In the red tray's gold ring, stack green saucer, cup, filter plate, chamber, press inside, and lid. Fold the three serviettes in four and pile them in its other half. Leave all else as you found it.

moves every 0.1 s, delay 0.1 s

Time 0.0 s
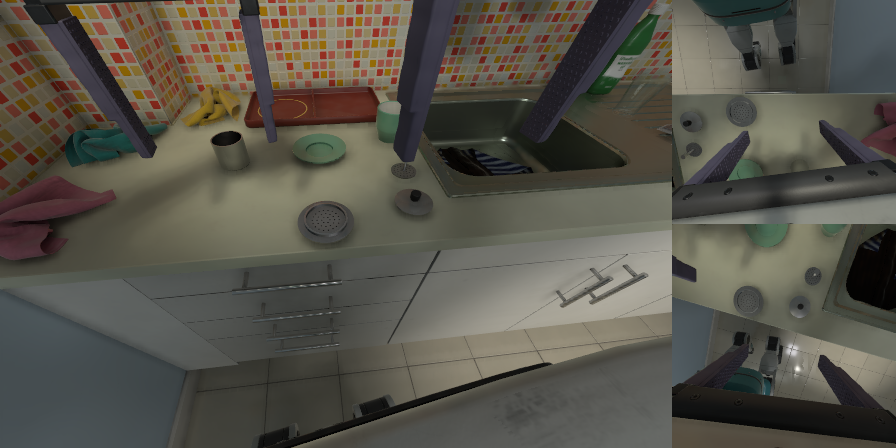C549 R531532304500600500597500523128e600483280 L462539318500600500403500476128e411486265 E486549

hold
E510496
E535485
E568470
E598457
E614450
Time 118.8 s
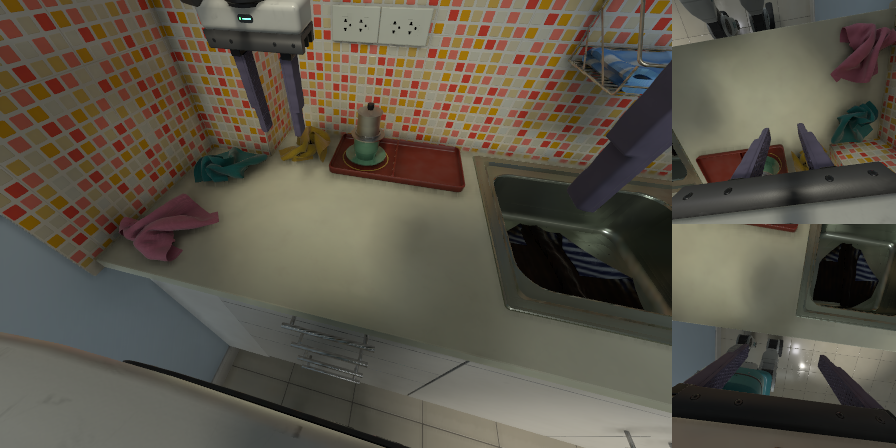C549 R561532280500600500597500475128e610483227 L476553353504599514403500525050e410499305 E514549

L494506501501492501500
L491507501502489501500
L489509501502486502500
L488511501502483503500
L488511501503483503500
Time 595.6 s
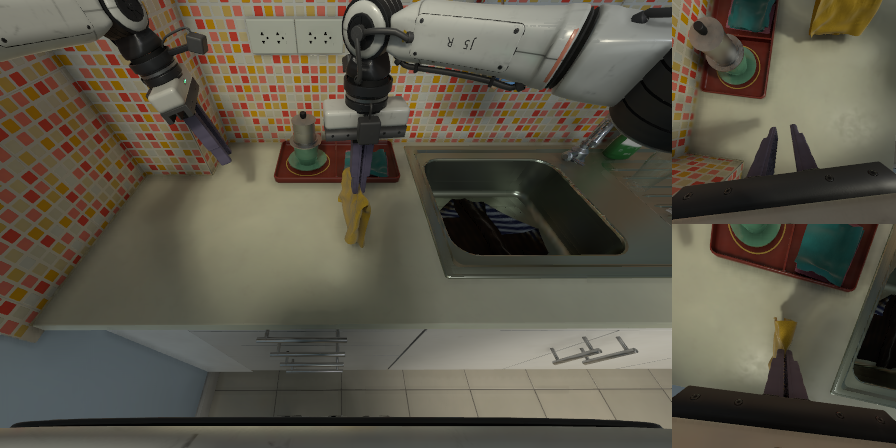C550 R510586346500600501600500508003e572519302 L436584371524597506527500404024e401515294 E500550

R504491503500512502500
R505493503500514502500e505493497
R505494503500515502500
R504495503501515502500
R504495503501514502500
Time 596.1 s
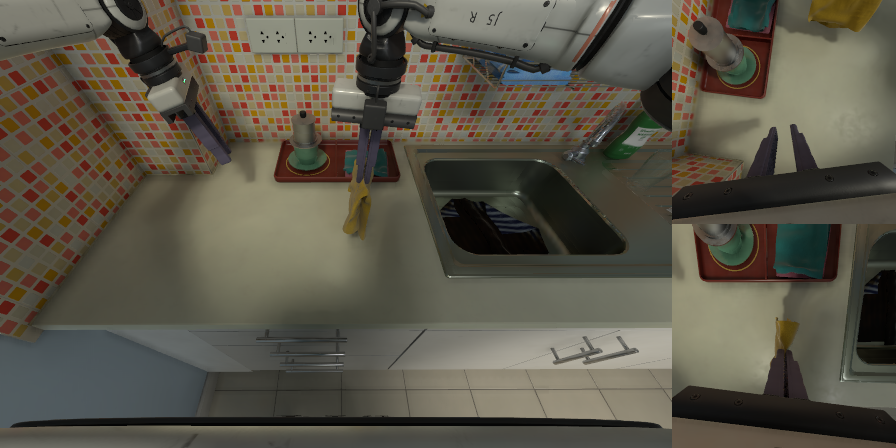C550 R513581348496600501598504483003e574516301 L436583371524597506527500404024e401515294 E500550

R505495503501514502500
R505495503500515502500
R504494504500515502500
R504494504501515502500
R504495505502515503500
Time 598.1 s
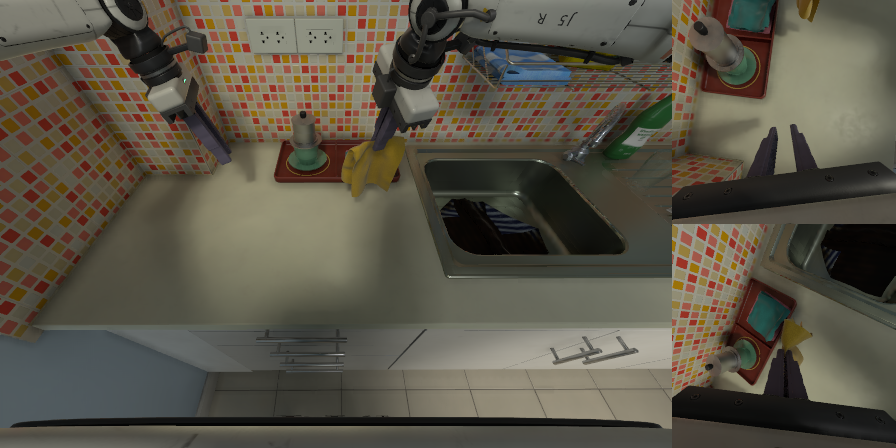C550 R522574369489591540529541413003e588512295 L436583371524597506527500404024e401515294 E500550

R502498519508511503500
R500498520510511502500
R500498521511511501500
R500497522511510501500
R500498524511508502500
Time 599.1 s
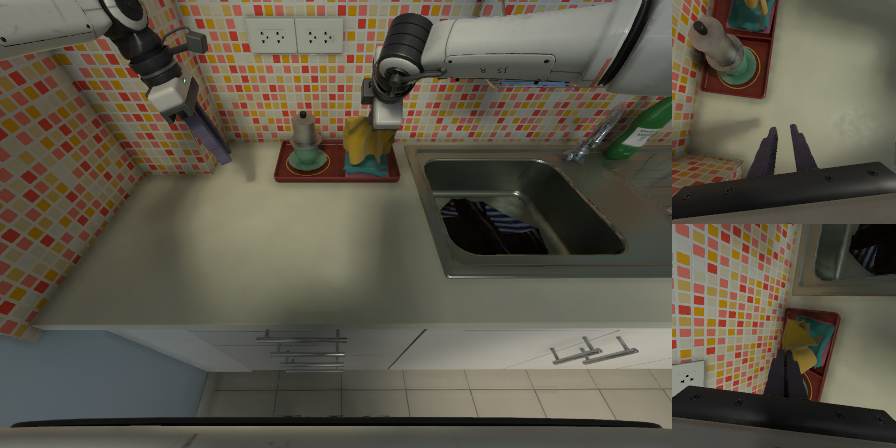C550 R522573396500569573500573431003e580514299 L436583371524597506527500404024e401515294 E500550

R499499530510499500500
R500499525509500500500
R500499518507500500500
R500500511504500500500e494502502
R500500506502500500500
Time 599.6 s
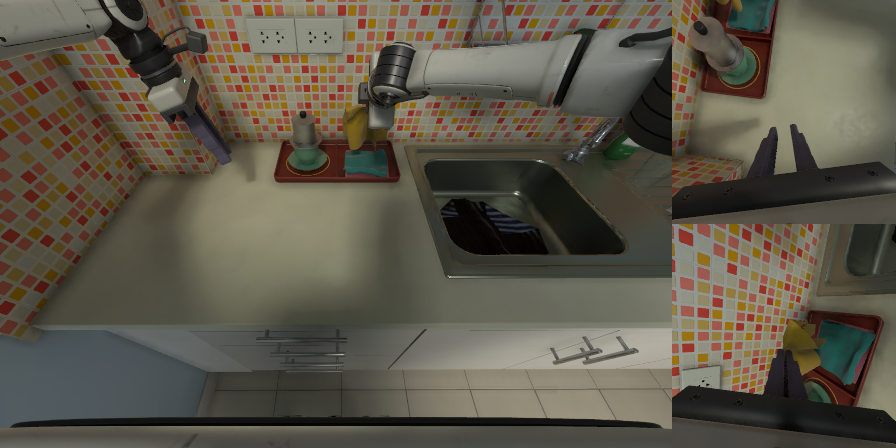C550 R522573409500556583500583444003e574520302 L436583371524597506527500404024e401515294 E500550

hold
hold
hold
hold
hold
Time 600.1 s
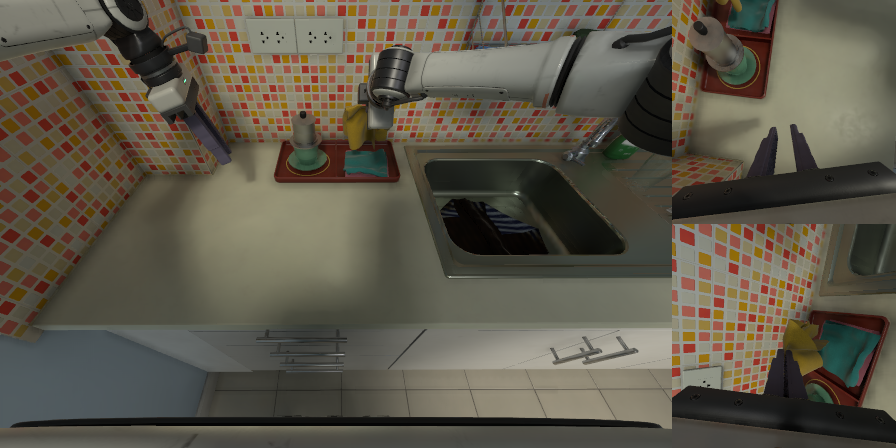C550 R522573410500555583500583445003e573520302 L436584371524597506527500404024e401515294 E500550

hold
hold
R500500503
R500500506501500500500
R499501510503500500500
R500501515504500500500
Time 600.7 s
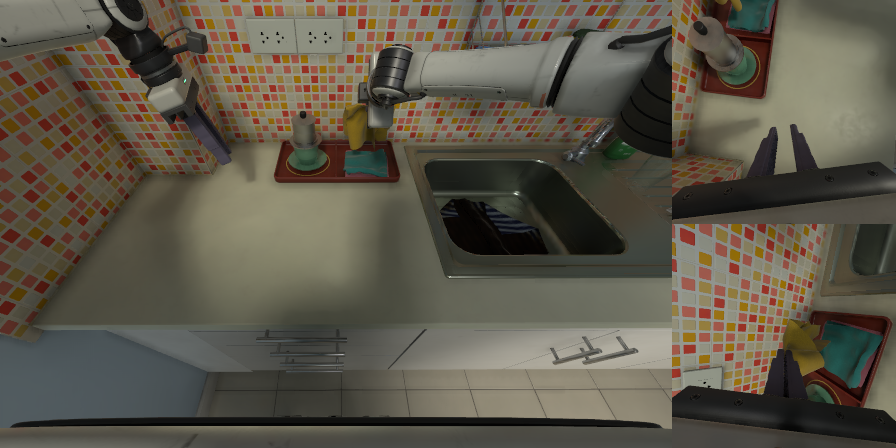C550 R522573412500555583500583445003e573521302 L436584371524597506527500404024e401515294 E500550

R500501519505500500500
R499501520505500500500
R499503519505500500500
R500505517504500500500
R500508513503500500500
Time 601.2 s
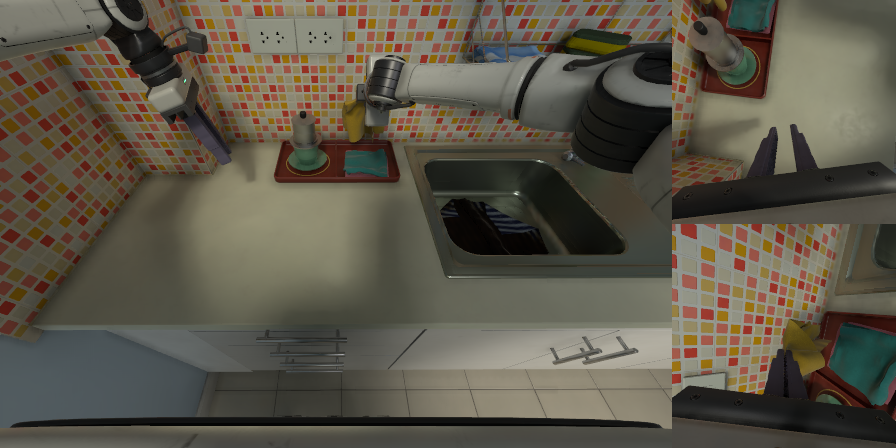C550 R522574421501548588500588452003e566526304 L436584371524597506527500404024e401515294 E500550

R500511508502500500500
R500513503
R500513500
R500511497499500500500
R500509493497500500500
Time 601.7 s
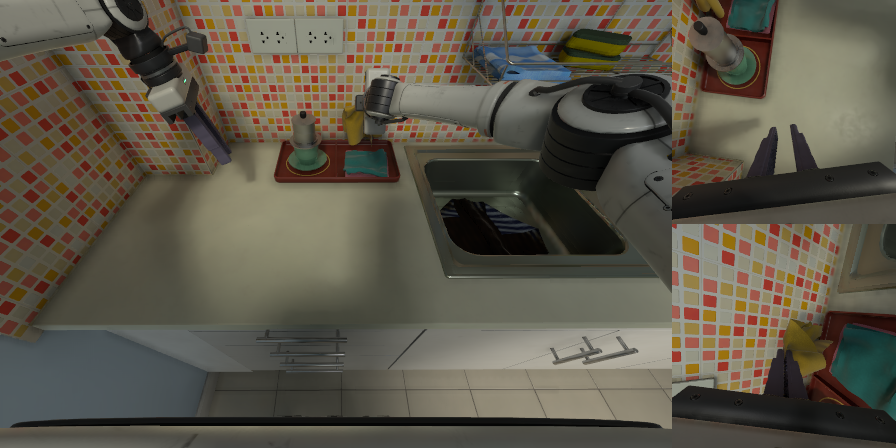C550 R522580425501546589500589454003e563532305 L436584371524597506527500404024e401515294 E500550

R501507490496500500500
R500504488496500500500
R500504487495500500500
R500505487494500500500
R500507488493500500500
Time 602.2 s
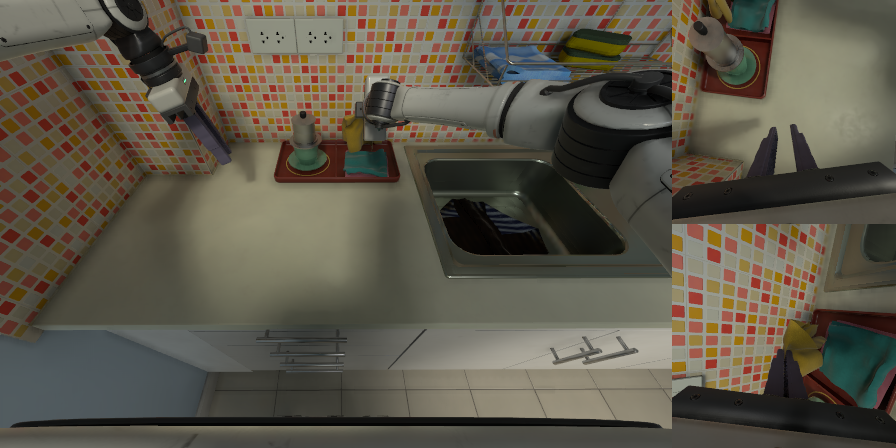C550 R522584420501552586500586448003e566530305 L436584371524597506527500404024e401515294 E500550

R500509489493500500500
R500509490494500500500
R500507491495500500500
R500505494496500500500
R500503497497500500500
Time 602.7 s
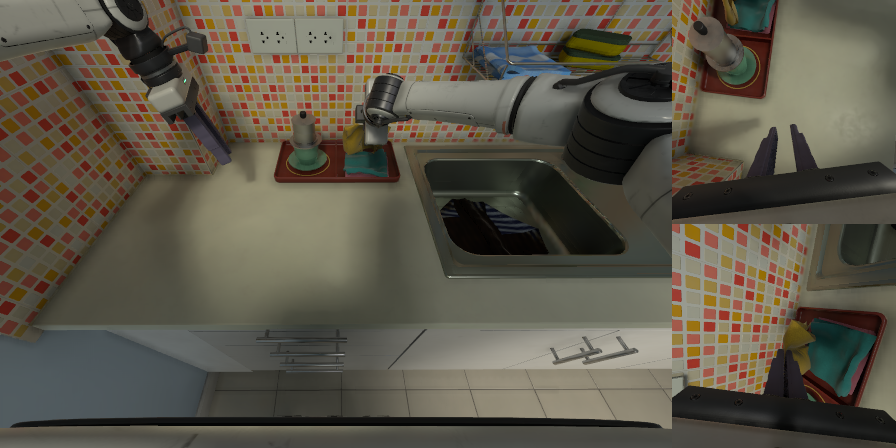C550 R522588414501561579500579439003e568529304 L436584371524597506527500404024e401515294 E500550

R500502498
hold
hold
hold
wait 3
R500501499499500500500
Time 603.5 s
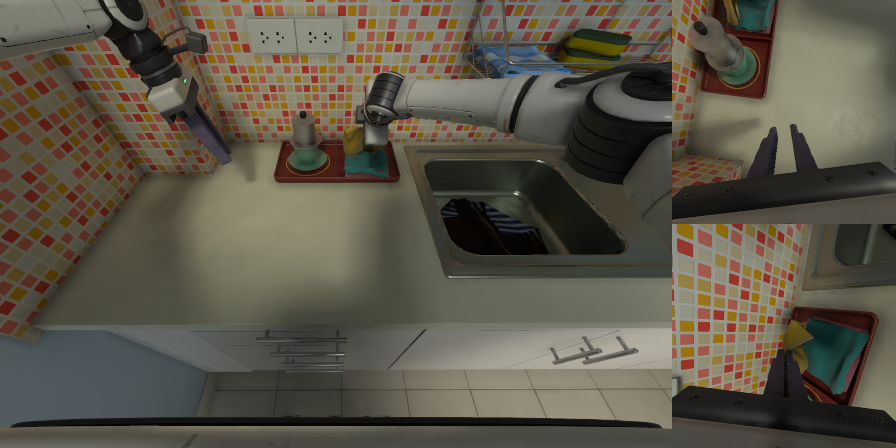C550 R522589413501564577500577436003e568529304 L436584371524597506527500404024e401515294 E500550

R500502498498500500500
R500504495496500500500
R500506493495500500500
R500507491494500500500
R500509490493500500500
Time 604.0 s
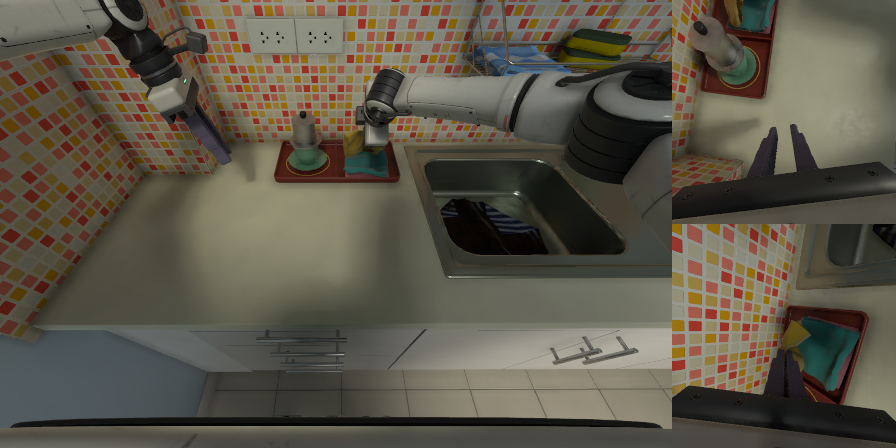C550 R522591410500568573500573432003e568529304 L436584371524597506527500404024e401515294 E500550

R501509490493501500500
R500509490493500500500
R499509490493500500500
R499509490494500500500
R500510491494500500500
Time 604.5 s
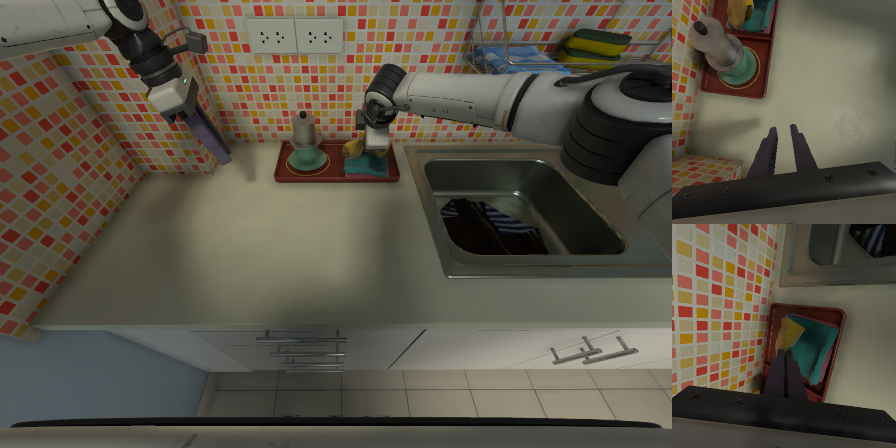C550 R522596405501577564500564423003e568530304 L436584371524597506527500404024e401515294 E500550

R501510491494500500500
R500508492495500500500
R500506493496500500500
R500505495497500500500
R500503497498500500500
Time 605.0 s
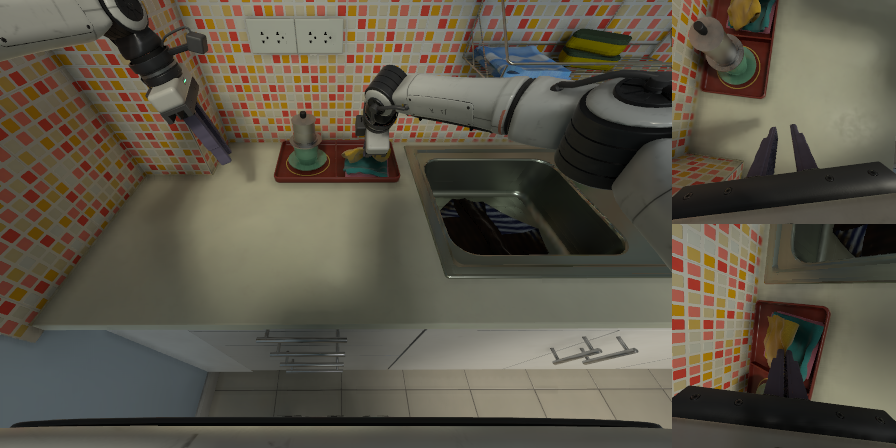C550 R522600400500583556500556417003e567531305 L436584371524597506527500404024e401515294 E500550

hold
hold
R500500500
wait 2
R500501499
R500502498499500500500
R501503496
R500504495498500500500
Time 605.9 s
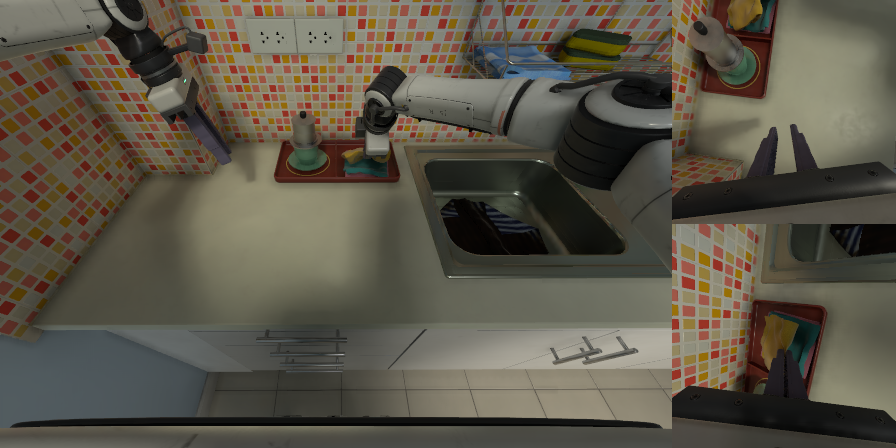C550 R522601400500584555500555416003e567531305 L436584371524597506527500404024e401515294 E500550

R500505494
R500506494
R501507495499500500500
R500508496
R500508498
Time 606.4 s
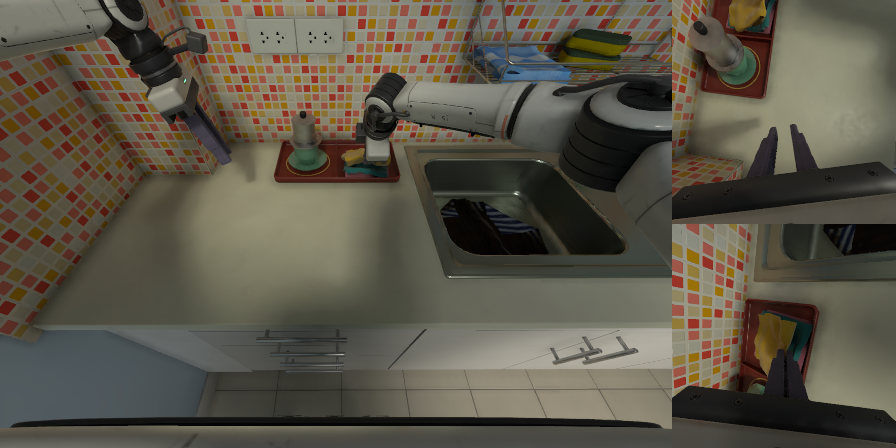C550 R522604397500585553500553415003e569532304 L436584371524597506527500404024e401515294 E500550

R500507499
R500504499
R500502499
R500501500
hold
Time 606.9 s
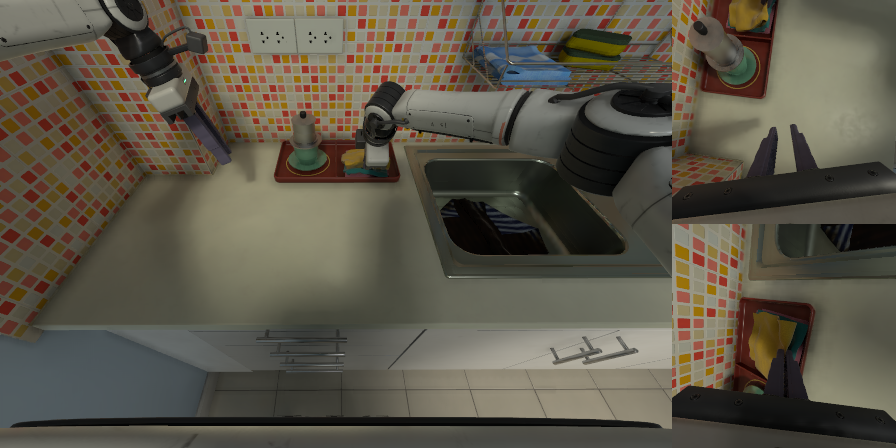C550 R522607396500585553500553415003e569533304 L436584371524597506527500404024e401515294 E500550

hold
hold
R500500499500500500513
hold
hold
hold
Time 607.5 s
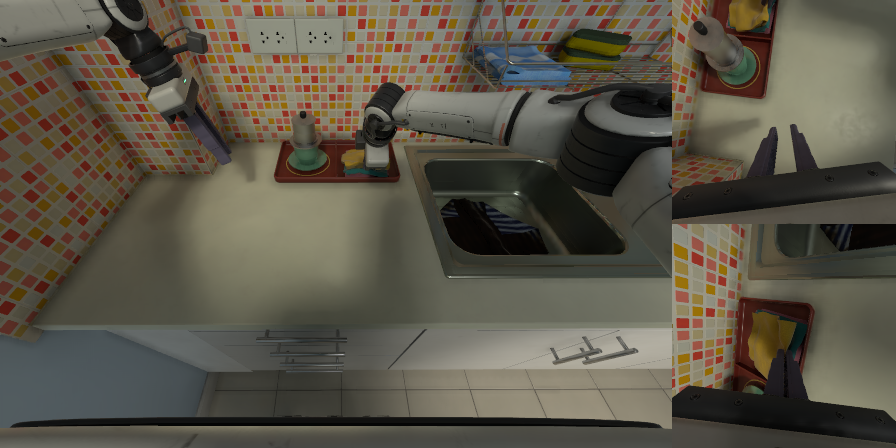C550 R522608396500585553500553415004e569533304 L436584371524597506527500404024e401515294 E500550

hold
hold
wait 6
R500499500e499497500
R500498499e500496500
R499496497e501495500
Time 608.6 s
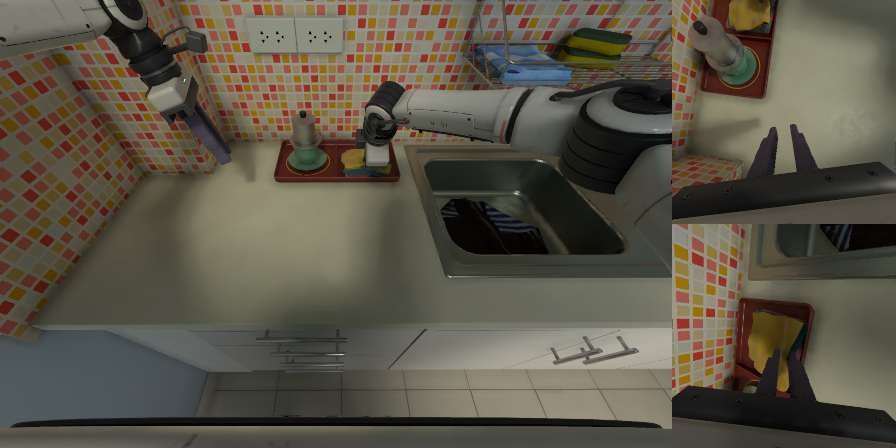C550 R522607396500585553500553415016e569532304 L436583371524597506527500404024e401515294 E500550

R500496495
R501494494
R501492493
R500490492
R500488492
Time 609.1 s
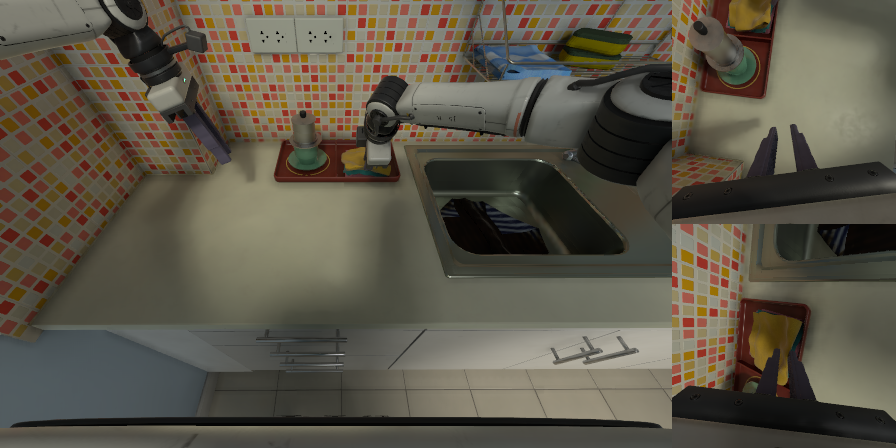C550 R522604392500585553500553415016e572529304 L436583371524597506527500404024e401515294 E500550

R501486492
R501486491
R500484490
R501484490
R501485491
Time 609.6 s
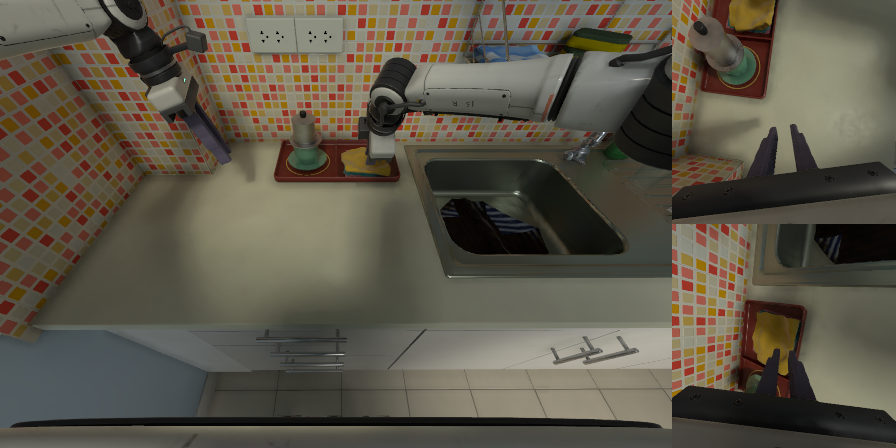C550 R522595387500585553500553415016e576524302 L436583371524597506527500404024e401515294 E500550

R501488492
R501491495
R500495497
hold
hold
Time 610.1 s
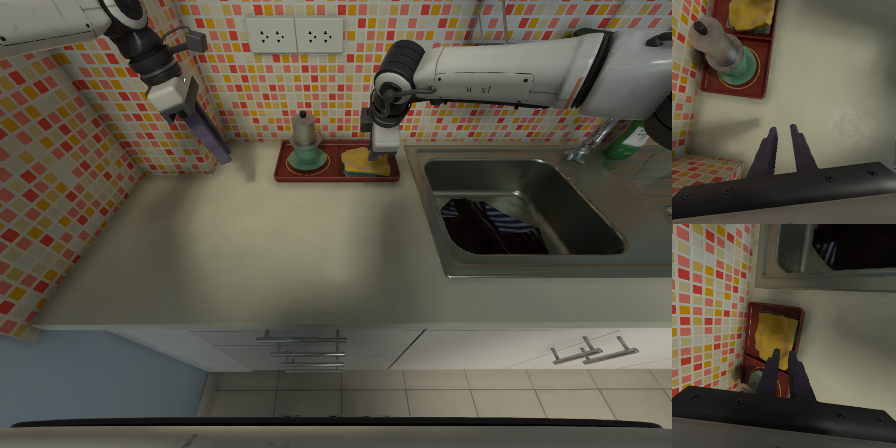C550 R522590384500585553500553415016e579520301 L436583371524597506527500404024e401515294 E500550

R500500500
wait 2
R502498497500500500540 L500499498500500500540
R506496492500500500540 L499498495500500500540
R511493486500500500540 L497497491500500500540e492492493
R515491481500500500540 L495496488500500500540
R519489477500500500540 L494494485500500500540
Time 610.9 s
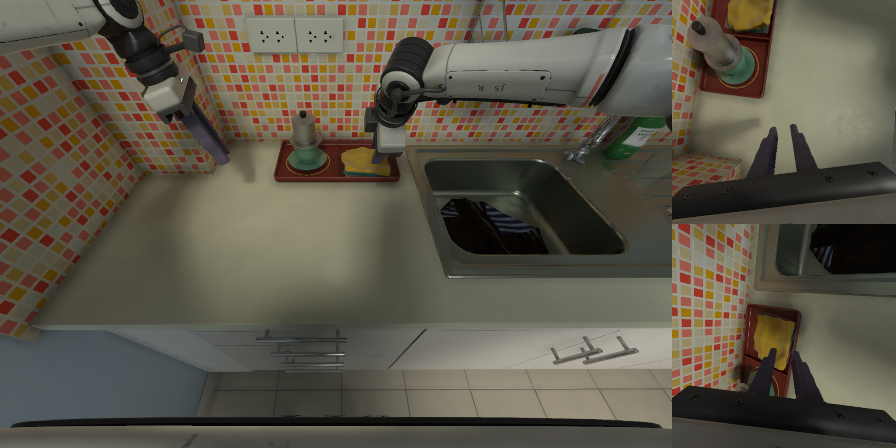C550 R525589381500585553500553415039e583518299 L436583369524597506527500404032e399514292 E500550

R521487474499501500523 L493494483500500500526
R522487472 L493493482
R522487472 L493493481
R522487472 L493493482
R521487473 L494493483
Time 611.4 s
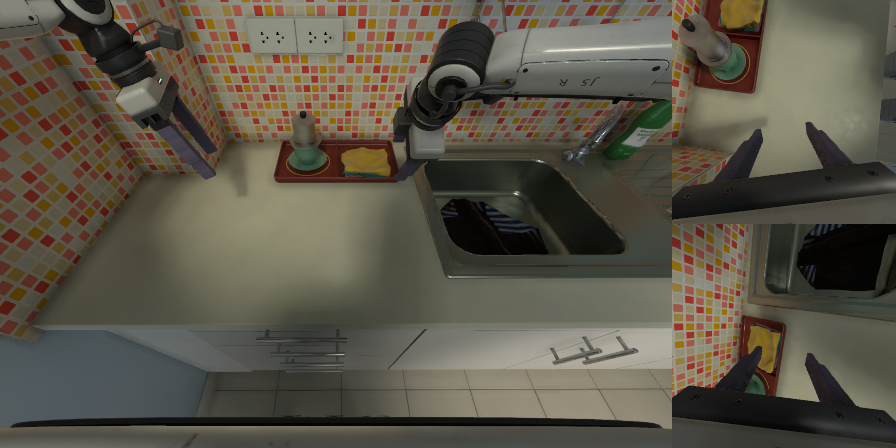C550 R536582366500585553500553415080e598513290 L432579359524597507527500404080e390510284 E500550

R519488476 L494495484
R516490480e518494482 L495495486
R512494485 L496497490
R507496490 L498498494
R503498496
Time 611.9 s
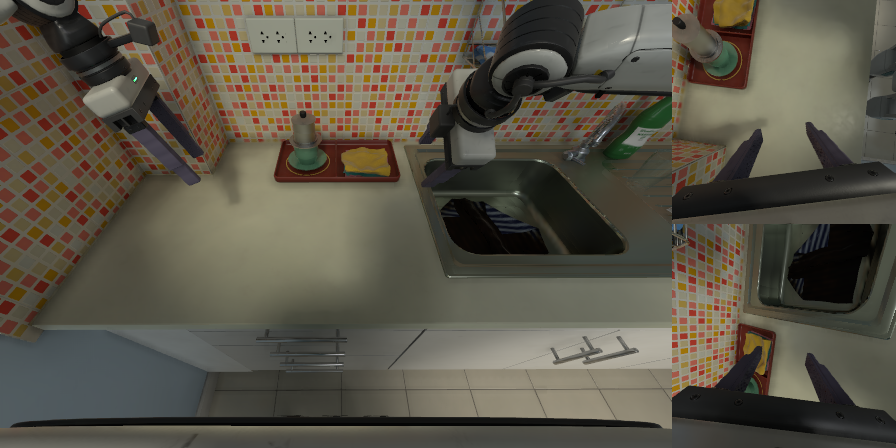C550 R546576354500585553500553415080e610510280 L429576352524597507527500404080e384509278 E500550

hold
L500500500
R500500500
hold
hold
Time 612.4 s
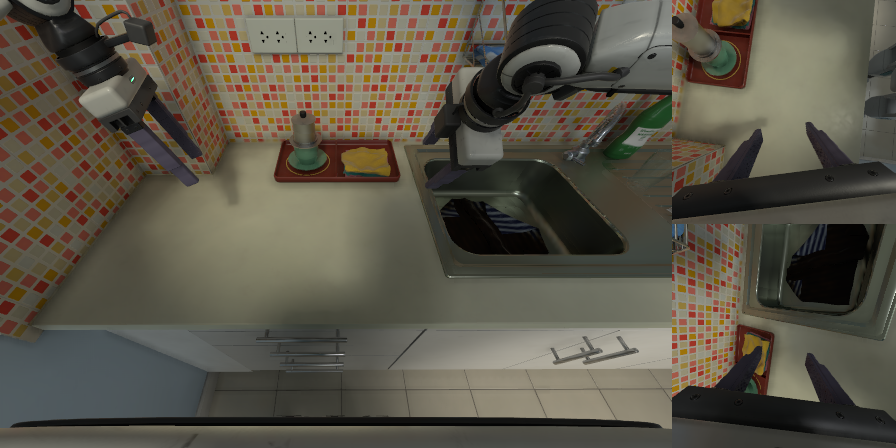C550 R546575353501585552500552415080e610510279 L429576351524597506527500404080e384509277 E500550

hold
hold
hold
hold
hold
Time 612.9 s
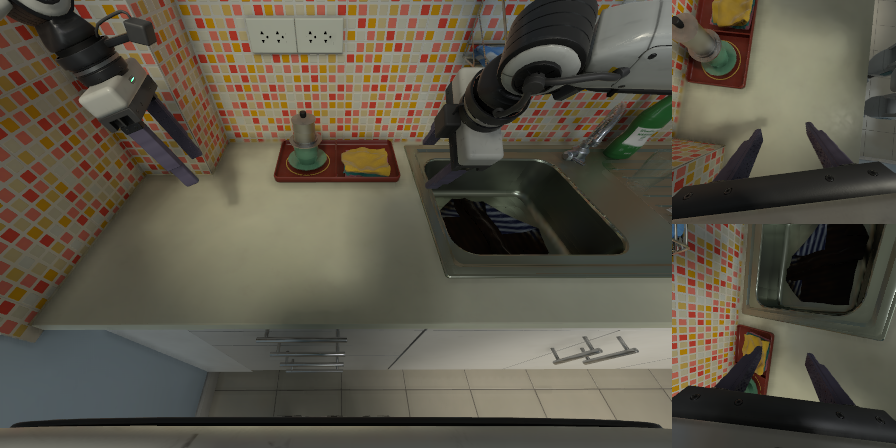C550 R546575353501585552500552415080e610510279 L429576351524597506527500404080e384509277 E500550

done
